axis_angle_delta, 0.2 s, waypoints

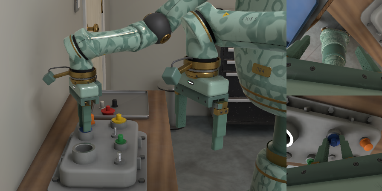R 503 -255 99, -1 0 -100, -9 -100 0, 26. L 397 91 191, 0 0 -100, 0 -100 0, 110. Base. Camera 868 689 525, -47 -82 -33, -87 49 1

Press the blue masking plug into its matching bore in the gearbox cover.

right position: -0.1 -0.1 1.7; gripper: 2.9
left position: 0.0 0.0 0.0
base: 0.0 0.0 0.0
